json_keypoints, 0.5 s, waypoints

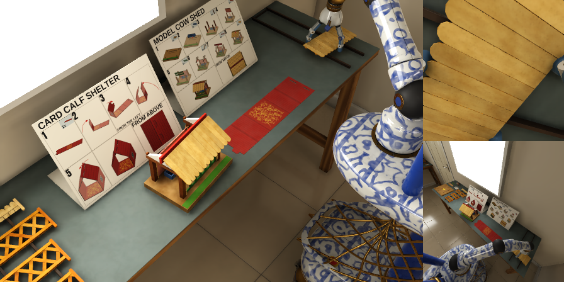R 549 -364 37, 4 0 -100, 99 -13 4, 129, tips 0 -76 147, 60 37 149, -60 37 148. Base. Camera -174 1122 1207, 44 -49 -75, -74 -67 0
{"arm": {"points": [544.0, -364.6, 156.9, 475.2, -354.7, 34.0, 622.4, -373.8, 39.9], "thumb": [0.0, -76.1, 147.0], "index": [59.8, 37.1, 148.8], "middle": [-59.6, 37.4, 148.1]}, "base": [0.0, 0.0, 0.000]}

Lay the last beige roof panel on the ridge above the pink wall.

{"arm": {"points": [514.5, -312.7, 244.0, 488.6, -283.3, 112.9, 591.9, -359.3, 141.3], "thumb": [0.0, -65.6, 149.2], "index": [55.6, 30.7, 149.8], "middle": [-54.8, 30.1, 149.7]}, "base": [0.0, 0.2, 0.000]}
